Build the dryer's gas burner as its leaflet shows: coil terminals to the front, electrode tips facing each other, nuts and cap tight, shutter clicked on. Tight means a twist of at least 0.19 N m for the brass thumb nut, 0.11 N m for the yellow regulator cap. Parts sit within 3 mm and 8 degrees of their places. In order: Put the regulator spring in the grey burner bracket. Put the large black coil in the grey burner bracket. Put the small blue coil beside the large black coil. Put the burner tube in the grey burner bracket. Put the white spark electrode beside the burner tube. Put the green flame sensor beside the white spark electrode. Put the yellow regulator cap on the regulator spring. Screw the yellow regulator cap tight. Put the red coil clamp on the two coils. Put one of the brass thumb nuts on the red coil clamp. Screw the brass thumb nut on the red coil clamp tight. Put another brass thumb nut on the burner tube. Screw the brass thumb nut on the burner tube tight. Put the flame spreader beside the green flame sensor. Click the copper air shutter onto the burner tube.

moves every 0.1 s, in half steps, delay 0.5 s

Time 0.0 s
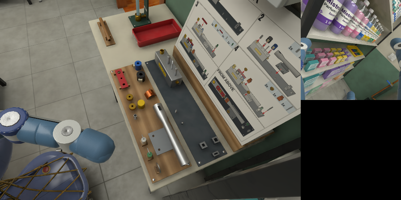C560 R481524241586506449450486414142t500418647i571541647m429541647e351492280

hold
R498502501t500506500i495497500m505497500
R498506504t500512500i490494500m510494500
R498506504i490494500m510494500
R499504503t500509499i491495499m509495499
Rt500506500i491495500m509495500
Rt500505500i490495500m510495500
Rt500506500i490494500m510494500
Rt500507500i490494500m510494500
R504506507499496503500t500508500i490494500m510494500
R514520522499488510500t500508500i490494500m510494500
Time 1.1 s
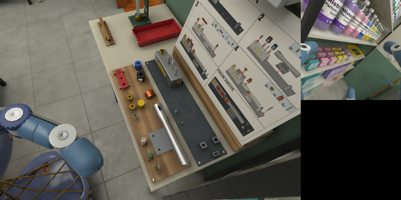C560 R480526241586506449450486414119t500432647i558534647m442534647e351492280

R530542545498476518500t500508500i490494500m510494500e512494475
R538566571497462528500t500508500i490494500m510494500e522492461
R538594597495448539500t500509500i489494500m511494500e532490457
R529620620492438549500t500509500i489494500m511494500e543490457
R510646635487432557500t500512500i489494500m511494500e556494461
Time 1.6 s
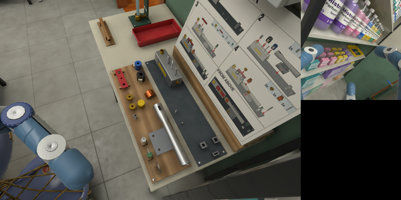C560 R481527243587508451452485414091t500442647i544525647m456525647e352492280

R480666640481426565500t500512500i489494500m511494500e564498470
R447674634476424569500t500512500i490494500m510494500e570500482
R421672615470424570500t500512500i495497500m505497500
R400662588466428568500t500512500i496497500m504497500
R389642557463434563500t500510500e564510520
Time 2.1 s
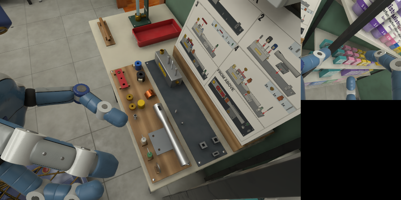C560 R490551267592536487497471404059t500455647i529517647m471517647e362490269

R392614529463444556500t500506497i489494495m511494495e553510529
R406586507466454547500t500502500i499500500m501500500e544510533
R428562493471466536500t500503499i497499498m503499498e533510528
R453538491481476525500t500509498i493496496m507496496e521508520
R476516492490488514500t500502501i503501501m497501501
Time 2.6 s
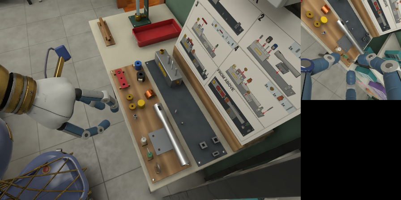C560 R471596296553583519570470435030t500474647i519511647m481511647e380491269

R491504497t500501500i498499500m502499500
Rt500497502i507504503m493504503
R501500502498500501500
hold
R500500500i502501501 B502500500
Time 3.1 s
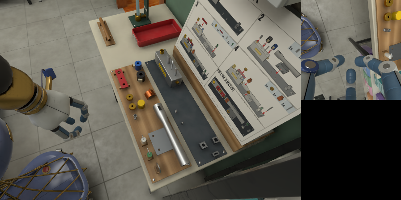C560 R451614297519598508594485469013t500483645i511507643m489507643e387493275

B507499500
B515498500
B524497500
B531497500
B537496500
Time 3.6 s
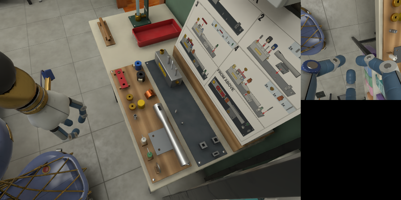C560 R451614297517598507594485469023t500480647i517510646m483510646e387493275

B541495500
B544495500
B545495500
B545495500
B542495499
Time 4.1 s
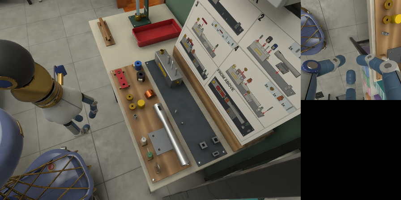C560 R459614301518598507594485469024t500480647i517510647m483510646e395493280

B538496499
B532496500
B525497500
B517498500
B509499500
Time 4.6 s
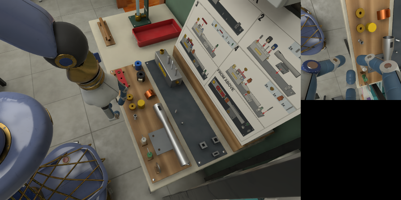C560 R479614312518598507594485469024t500480647i517510647m483510646e415493290

hold
hold
hold
hold
R498522497497500507500
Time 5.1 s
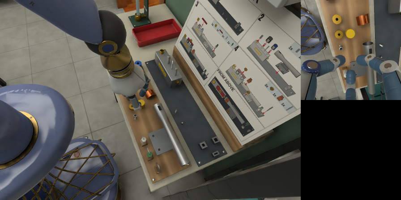C560 R493614319517598507594486469024t500480647i517510647m483510646e429493298

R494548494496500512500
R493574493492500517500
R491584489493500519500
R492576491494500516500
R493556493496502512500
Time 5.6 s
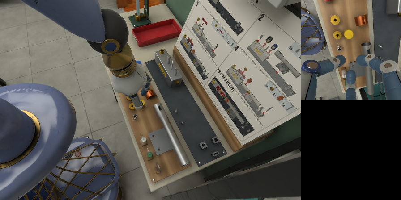C560 R493614319517598507594485469024t500480647i517510647m483510646e429493298

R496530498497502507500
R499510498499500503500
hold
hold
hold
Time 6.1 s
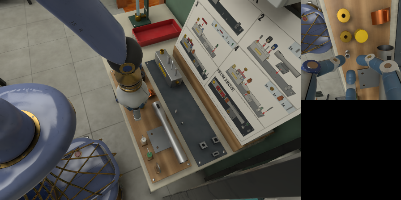C560 R490633317502600501595498470024t500480647i517510647m483510646e448502306

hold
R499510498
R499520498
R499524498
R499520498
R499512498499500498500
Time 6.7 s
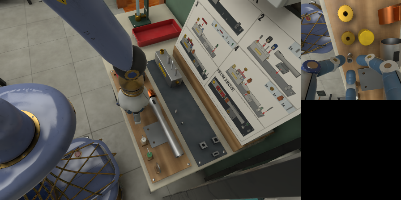C560 R490636316500600501595500469024t500480647i517510647m483510646e450503306

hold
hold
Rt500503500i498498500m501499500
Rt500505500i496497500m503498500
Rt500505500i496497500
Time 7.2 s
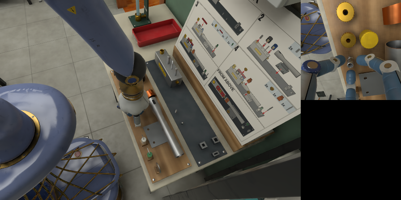C560 R490640316500600500595500469024t500480647i517510647m483510646e453505307

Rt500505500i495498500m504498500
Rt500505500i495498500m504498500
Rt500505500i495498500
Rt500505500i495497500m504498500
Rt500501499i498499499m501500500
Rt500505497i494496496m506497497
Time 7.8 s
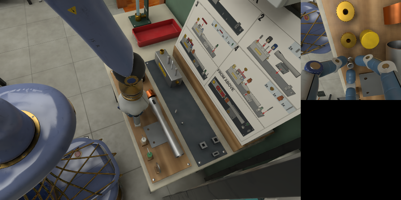C560 R490641316501600500595499469016t500485647i514508647m485509646e453505307

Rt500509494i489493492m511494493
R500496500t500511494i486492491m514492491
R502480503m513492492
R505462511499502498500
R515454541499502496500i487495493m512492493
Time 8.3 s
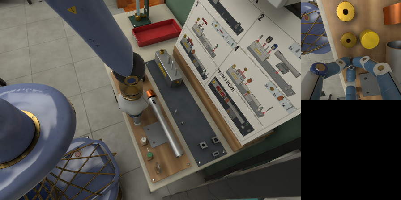C560 R490640316501600500595499469009t500489647i510506648m488507647e453505307

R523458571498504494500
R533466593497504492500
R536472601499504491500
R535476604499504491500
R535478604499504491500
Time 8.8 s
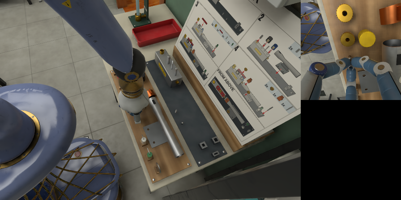C560 R490635318502600500595498469006t500490646i509504646m489507646e448503308

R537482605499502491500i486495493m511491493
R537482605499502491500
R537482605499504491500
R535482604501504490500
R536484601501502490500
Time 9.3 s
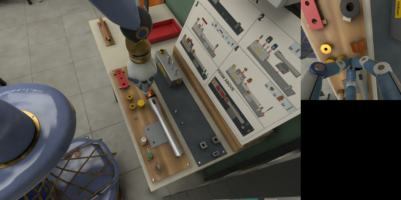C560 R499627342508600498593491465006t500490646i509504646m489507646e444505321

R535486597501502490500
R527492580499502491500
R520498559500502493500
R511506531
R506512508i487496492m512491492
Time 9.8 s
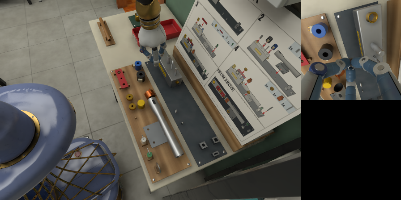C560 R509622370515599496591484463006t500490646i509505646m489506646e445515335

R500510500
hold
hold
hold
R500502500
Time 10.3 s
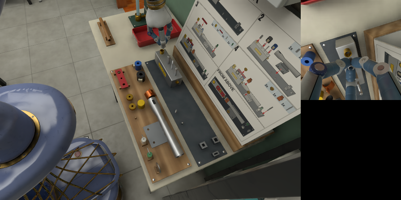C560 R514622386520598495590479461006t500490646i509505646m489506646e446523343

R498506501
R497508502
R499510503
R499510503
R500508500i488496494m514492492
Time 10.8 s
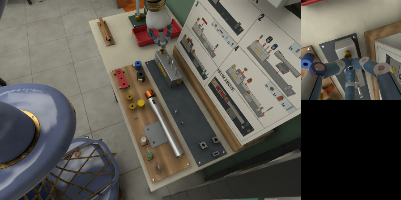C560 R514623385521598495590479461006t500490646i508505645m488506646e446523343

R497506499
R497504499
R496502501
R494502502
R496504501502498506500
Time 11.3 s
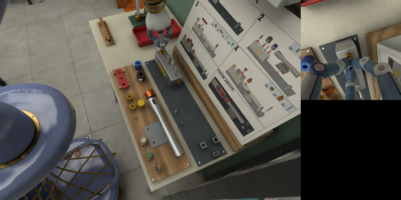C560 R514625386521598495590479461006t500490646i508505645m488506646e446524344

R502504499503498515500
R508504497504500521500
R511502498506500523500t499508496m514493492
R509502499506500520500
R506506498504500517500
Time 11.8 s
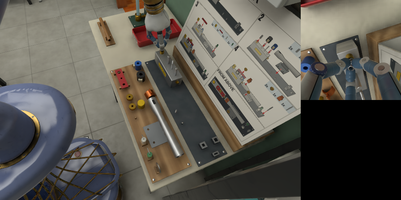C560 R513626386521598496590479462006t500491646i508506646m488506646e446524344

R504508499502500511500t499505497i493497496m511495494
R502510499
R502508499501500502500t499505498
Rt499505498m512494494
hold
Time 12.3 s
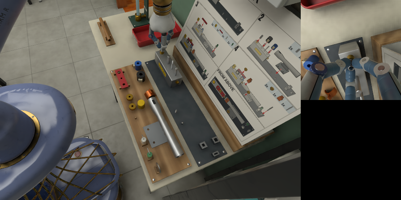C560 R514627386504600499592496461006t500491646i508506646m488506646e456528341

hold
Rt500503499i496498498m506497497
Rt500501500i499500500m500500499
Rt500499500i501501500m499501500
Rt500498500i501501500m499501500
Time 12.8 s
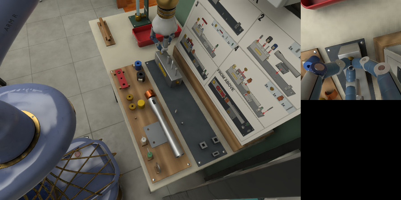C560 R514629386500600500592500461007t500490646i509506646m488506646e457530340

R500500500t500497500i502501500m499501500
Rt500497500i502502500m498501500
Rt500495500i505503500m496502500
Rt500495500m497502500
Rm499501500
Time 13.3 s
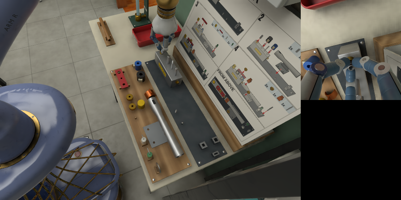C560 R515628386500600500592500461010t500489647i510506646m487507646e457530340

hold
R499490498500494500500t500495500i505502500m497502500
R499470498500484500500t500489500i510505500m491505500
R494462494500462500500t500488500i511506500m490506500
R487472484500434500500
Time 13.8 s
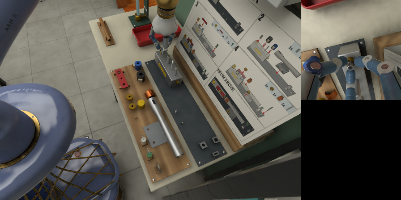C560 R515629386500600500592500461020t500483647i514509646m483509646e457530340

R479486476501414502500
R475494469501408502500
R471500464500406500500
R470504462500406500500
R469508461498406501500
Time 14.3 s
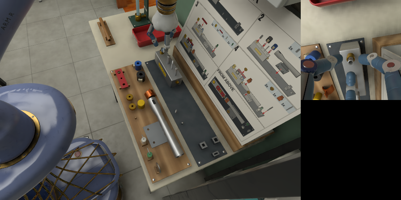C560 R514623385500600500598500480040t500471647i524514646m476514646e456525337

R468510459498408501500
R466512460499408503500
R466512460499406503500
R469514461498406501500
R471518464500408500500
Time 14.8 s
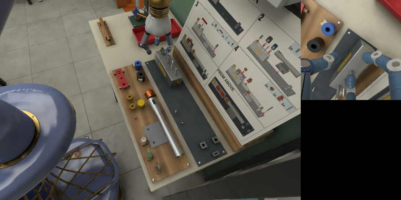C560 R507623376501600501580499560046t500469647i527515646m474515646e456517327

R475522469501408502500
R477526472499406503500
R483528478498414501500
R489528488500428500500
R494522494500452500500
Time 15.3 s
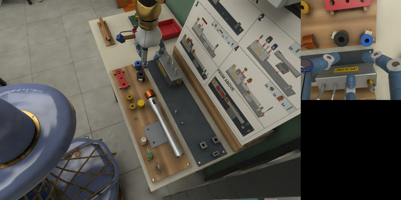C560 R498626366501600500508500600046t500469647i527515646m473515646e457512317

R499512498500478500500
hold
hold
hold
R497512499500500500500
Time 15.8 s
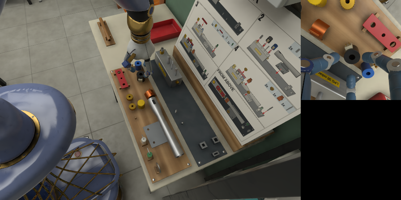C560 R494633360500600500439500579046t500469647i527515646m473515646e461514313

R496524501
R496528501
R498524501t500503500i498499500m501499500
R499516498t500505500i496498500m503498500
Rt500505500
Rt500505500i496498500m503498500
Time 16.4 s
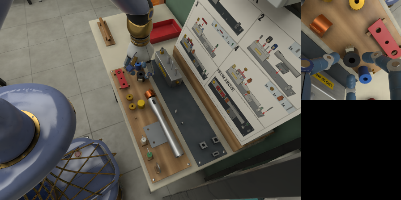C560 R493636360500600500435500576046t500469647i527515646m473515646e463515314

Rt500505500i496498500m503498500
Rt500505500i496498500m503498500
Rt500505500i496498500m503498500
Rt500501500i496497500m504498500
Rt500503499i497498499m503498499
